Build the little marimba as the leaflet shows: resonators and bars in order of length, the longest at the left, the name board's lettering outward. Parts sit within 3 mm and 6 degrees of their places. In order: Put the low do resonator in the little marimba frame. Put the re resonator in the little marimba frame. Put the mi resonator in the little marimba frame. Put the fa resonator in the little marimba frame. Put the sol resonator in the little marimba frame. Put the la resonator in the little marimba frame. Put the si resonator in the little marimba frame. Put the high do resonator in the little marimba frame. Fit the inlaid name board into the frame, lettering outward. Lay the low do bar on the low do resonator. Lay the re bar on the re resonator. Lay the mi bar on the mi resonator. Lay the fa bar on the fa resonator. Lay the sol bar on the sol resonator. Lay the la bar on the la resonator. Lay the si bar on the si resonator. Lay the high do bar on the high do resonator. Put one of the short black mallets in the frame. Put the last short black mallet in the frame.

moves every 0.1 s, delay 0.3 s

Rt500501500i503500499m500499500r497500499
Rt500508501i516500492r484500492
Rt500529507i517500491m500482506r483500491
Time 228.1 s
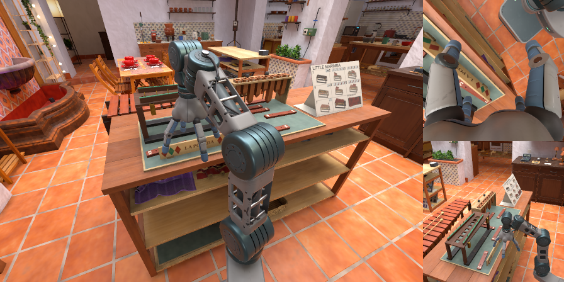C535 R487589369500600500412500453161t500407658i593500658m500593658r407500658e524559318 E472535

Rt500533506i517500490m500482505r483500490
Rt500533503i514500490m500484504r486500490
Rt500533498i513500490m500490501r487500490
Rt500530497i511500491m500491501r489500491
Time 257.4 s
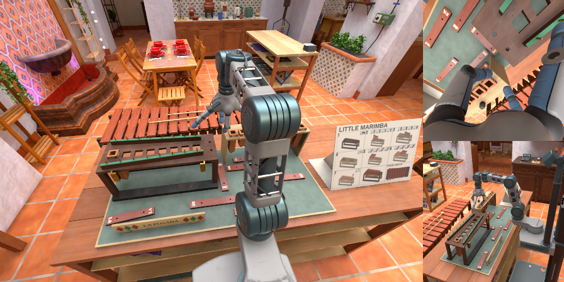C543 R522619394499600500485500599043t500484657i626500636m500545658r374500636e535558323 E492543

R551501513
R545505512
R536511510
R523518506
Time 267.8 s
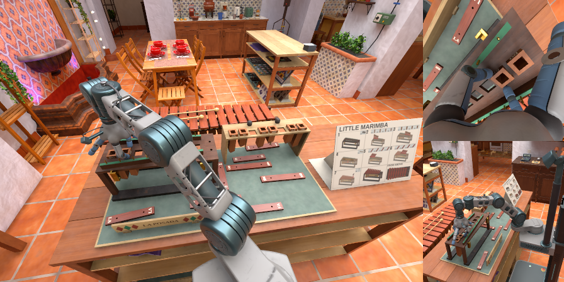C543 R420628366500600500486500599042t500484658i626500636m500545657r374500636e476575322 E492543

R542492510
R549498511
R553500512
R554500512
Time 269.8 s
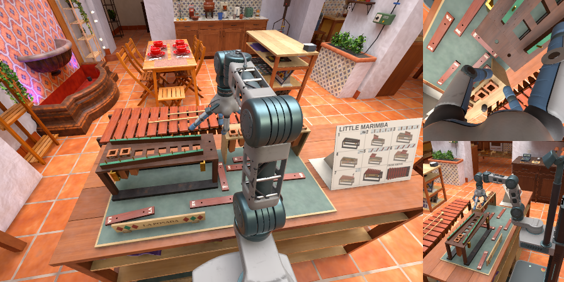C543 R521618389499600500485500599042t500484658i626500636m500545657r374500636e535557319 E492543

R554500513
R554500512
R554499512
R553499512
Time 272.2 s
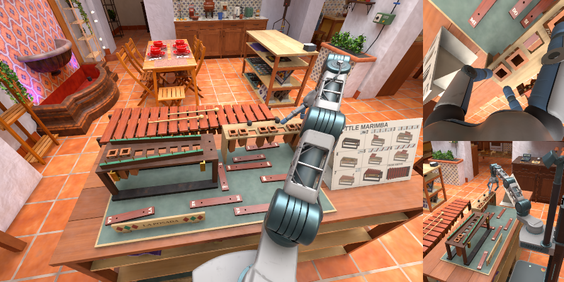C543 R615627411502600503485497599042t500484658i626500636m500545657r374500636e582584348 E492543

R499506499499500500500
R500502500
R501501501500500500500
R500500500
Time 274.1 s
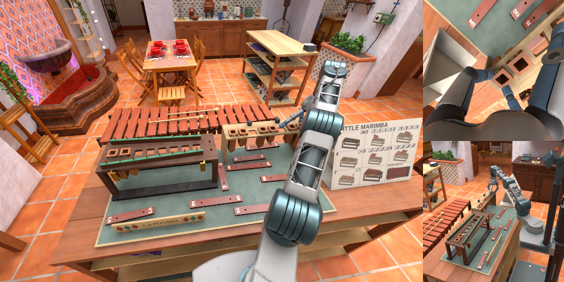C543 R615633411500600500485500599033t500488658i626500636m500540658r374500636e583585349 E492543

R497460495505500497500
R497457493506500497500
R496456492506500497500
R495456489506500497500
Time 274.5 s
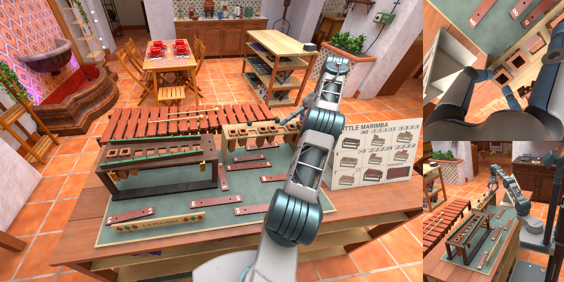C543 R614625411502600504485497599033t500488658i626500636m500540658r374500636e582581347 E492543

R494457488506500497500
R492460488506500497500
R486467489504500499500
R478475491
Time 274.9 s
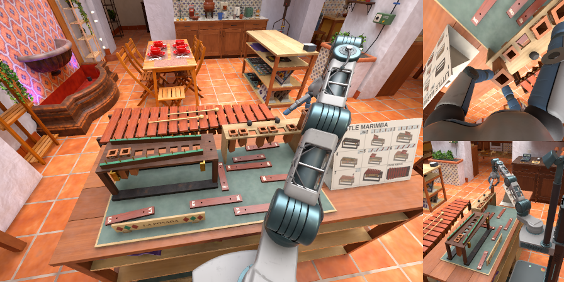C543 R613606407507599513485488598033t500488658i626500636m500540658r374500636e579574341 E492543

R466486493497500502500
R455494493494500503500
R448498493493500504500
R446499491493500504500
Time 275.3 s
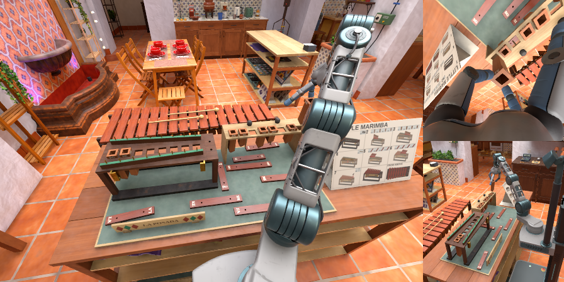C543 R605593403508598518485484597033t500488658i626500636m500540658r374500636e573570338 E492543

R446499490493500504500
R446500490494500503500
R446500490495500502500
R445500489495500502500
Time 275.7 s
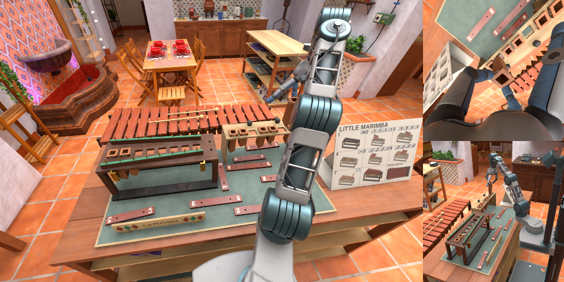C543 R584593399503600508486493599033t500488658i626500636m500540658r374500636e561565336 E492543

R446499487
R447500485
R447499484
R447499484
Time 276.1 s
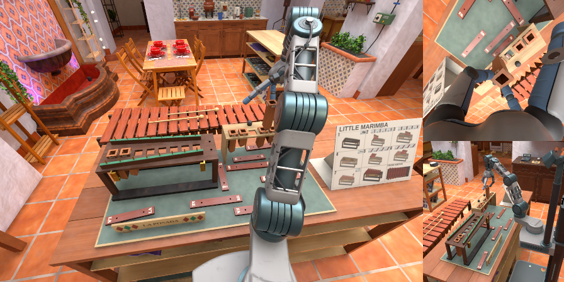C543 R560593394500600501486499599033t500488658i626500636m500540658r374500636e549561330 E492543

R447500485
R447500484
R447500484
R447500485
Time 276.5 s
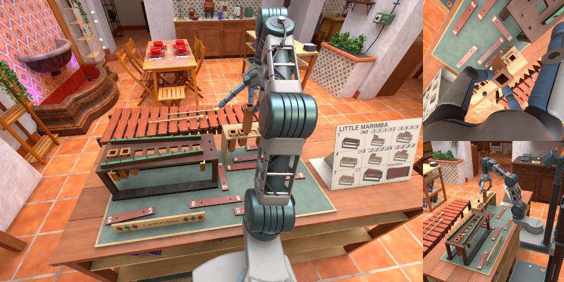C543 R538593388500600500486500599033t500488658i626500636m500540658r374500636e539558321 E492543

R446500487
R446499488
R446500490
R445500492
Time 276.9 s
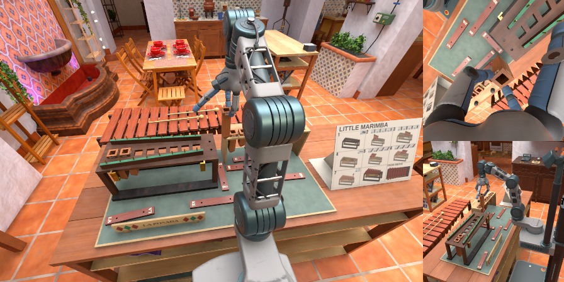C543 R515593381500600500486500599033t500488658i626500636m500540658r374500636e529557316 E492543

R445500492
R445500492
R446500492
R445501492
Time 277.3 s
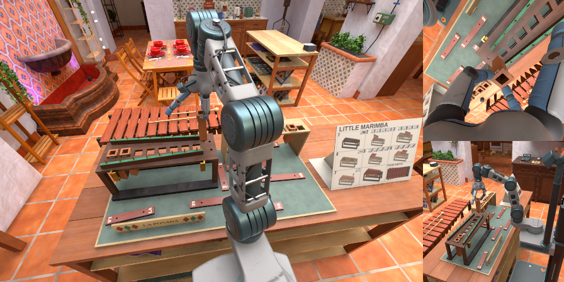C543 R492593377500600500486500599033t500488658i626500636m500540658r374500636e518558318 E492543

R445501491
R446500490502499502500
R447500488503499503500
R448500487504500504500
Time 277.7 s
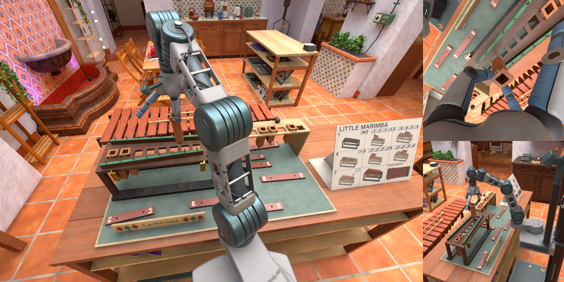C543 R468593373500600500486500599033t500488658i626500636m500540658r374500636e503562321 E492543

R451501487504500504500
R457502489503500504500
R470507494501500502500
R481512499499500500500
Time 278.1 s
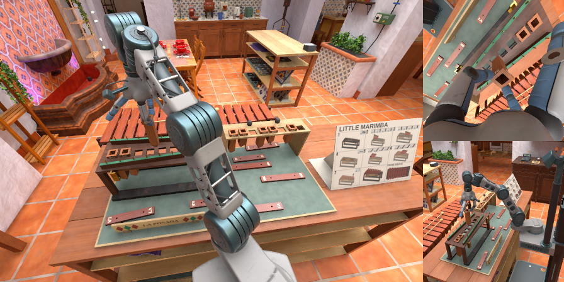C543 R446593368496600505486495599033t500488658i626500636m500540658r374500636e490566321 E492543

R492510502
hold
hold
R500499500
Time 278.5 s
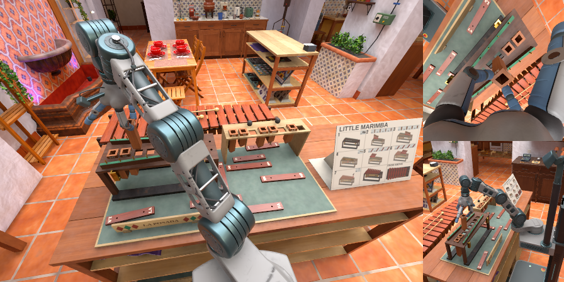C543 R434597366495600505486494599033t500488658i626500636m500540658r374500636e483570321 E492543

hold
hold
R497507501499500499500
R493515503498500498500
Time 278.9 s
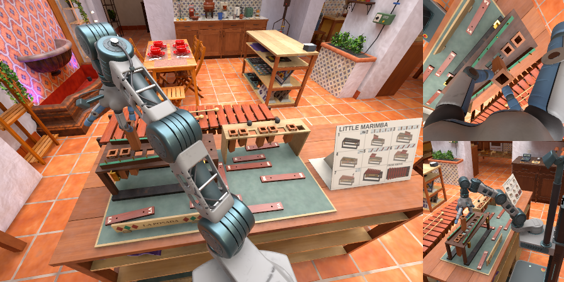C543 R434597366495600505486494599033t500488658i626500636m500540658r374500636e483570321 E492543

R492520505497500497500
R495521505497500497500
R498526504498500498500
R500533502499500499500
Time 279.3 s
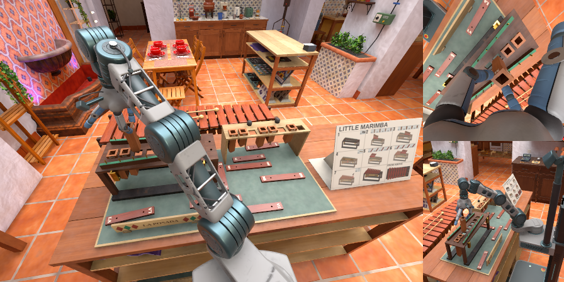C543 R432601367497600503486496599033t500488658i626500636m500540658r374500636e480572323 E492543

R501537500499500499500
R502538500
R501536500
R502532500
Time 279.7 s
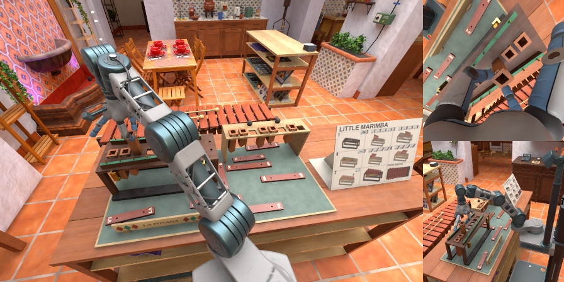C543 R431614368500600500485500599033t500488658i626500636m500540658r374500636e483570322 E492543

R502524500
R501516499
R500507499
hold
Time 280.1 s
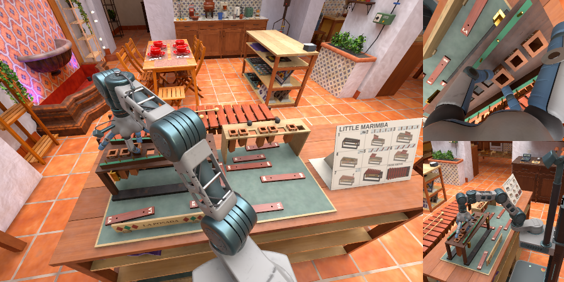C543 R432629368500600500486500599033t500488658i626500636m500540658r374500636e486568321 E492543

hold
Rt500492500m500508500
Rt500489499m500511500
Rt500490498m500512500
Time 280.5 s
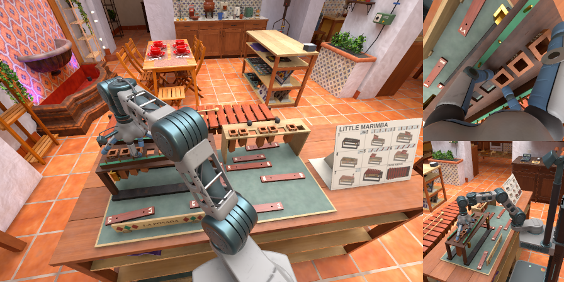C543 R432631368500600500485500599033t500488658i626500636m500540658r374500636e486568321 E492543

R500500500t500498500m500504500
Rt500504502m500497500
Rt500510502m500495500
Rt500510501
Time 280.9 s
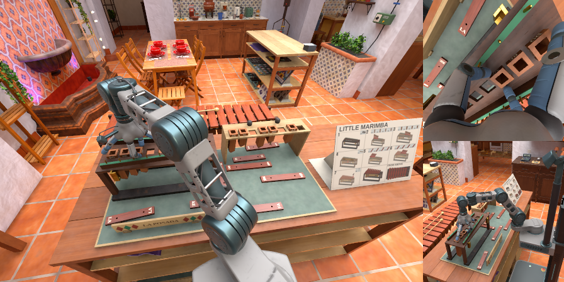C543 R432631368500600500486500599052t500479656i626500636m500550658r374500636e486568321 E492543

Rt500505500
Rt500498500
Rt500494499
hold
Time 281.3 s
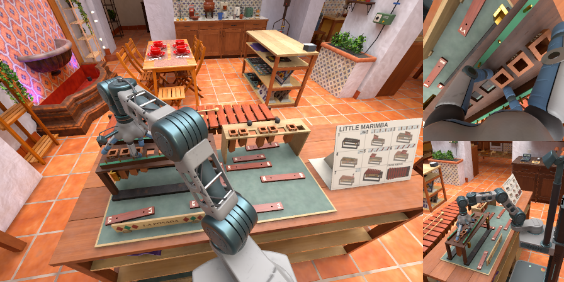C543 R432631368500600500486500599039t500488658i626500636m500546658r374500636e486568321 E492543

Rt500498500
hold
R500492500t500501500
R501479500
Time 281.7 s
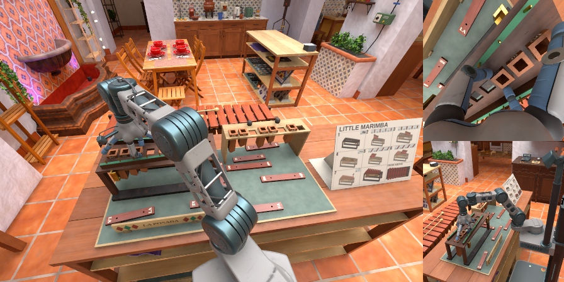C543 R432631368500600500485500599044t500483657i626500636m500546658r374500636e486568321 E492543

R506471502t500501500
R515471505
R527478509
R540489512
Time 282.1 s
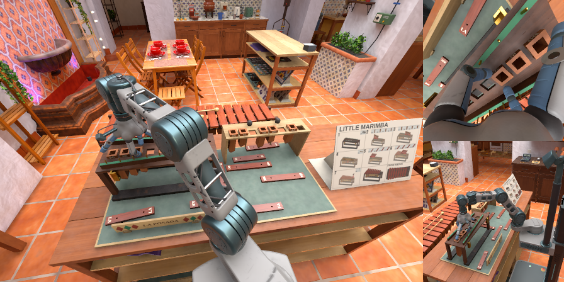C543 R432626368500600500485500599043t500484657i626500636m500546658r374500636e487568321 E492543

R548497515
R553499517
R554500517
R555500517e530491497
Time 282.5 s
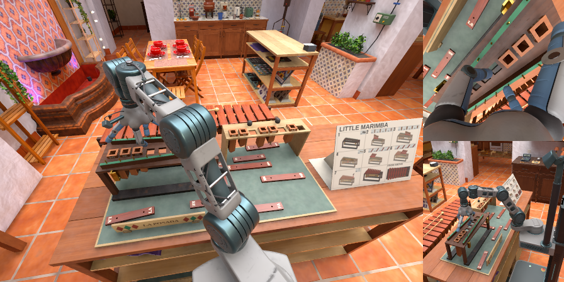C543 R445618372500600500486500599043t500484658i626500636m500546658r374500636e497564321 E492543

R555500517
R554499517
R554499518
R555499518
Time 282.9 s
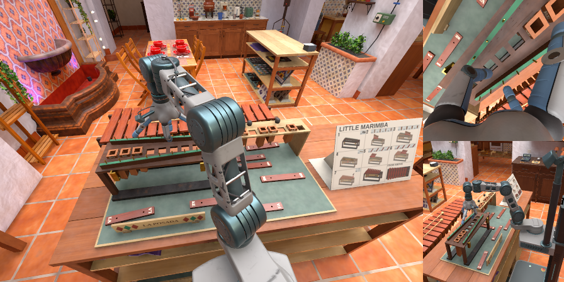C543 R468619379500600500485500599043t500484658i626500636m500546658r374500636e510560320 E492543

R554500517
R554500517
R554500518
R554500518
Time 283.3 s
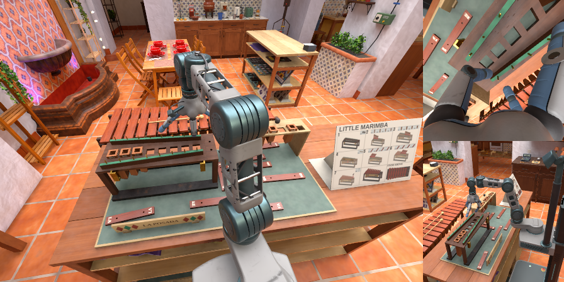C543 R491618387500600500485500599043t500484658i626500636m500546658r374500636e521559321 E492543

R550502516
R543507513
R531515510
R517523506
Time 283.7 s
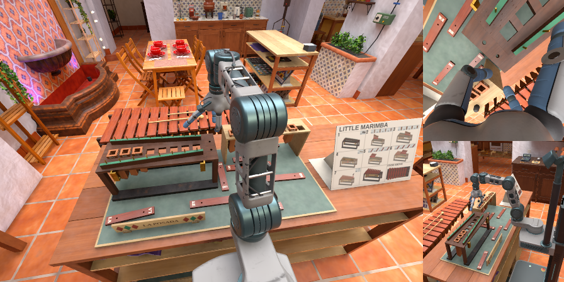C543 R514619394500600500485500599043t500484658i626500636m500546658r374500636e530559325 E492543

R507520502
R502510500
hold
hold
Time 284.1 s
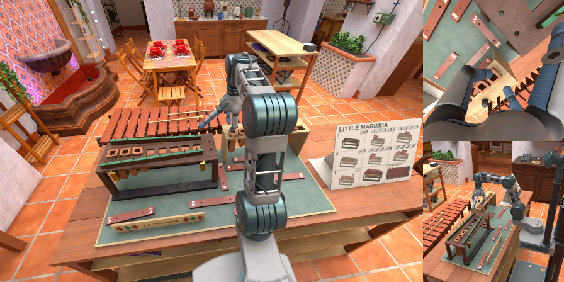C543 R525626398500600500485500599043t500484658i626500636m500546658r374500636e534560327 E492543

R499506500
R499512500
R500515500
R500512500
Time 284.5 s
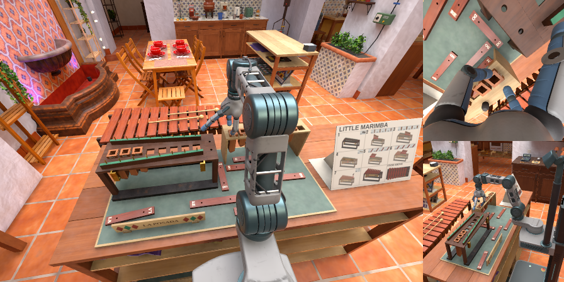C543 R526627398500600500486500599043t500484658i626500636m500546658r374500636e534560327 E492543

R500507500
hold
hold
hold
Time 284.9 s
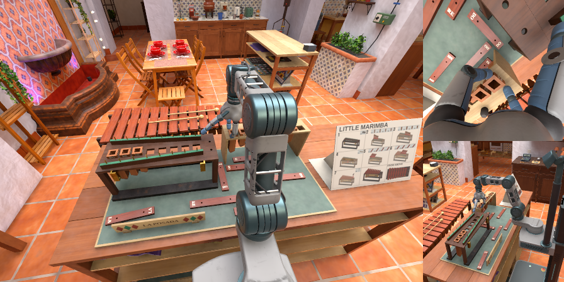C543 R526633398500600500486500599043t500484658i626500636m500546658r374500636e534560327 E492543

Rt500504500m500493500
hold
hold
Rt500503499m500496499
Rt500504499m500494499
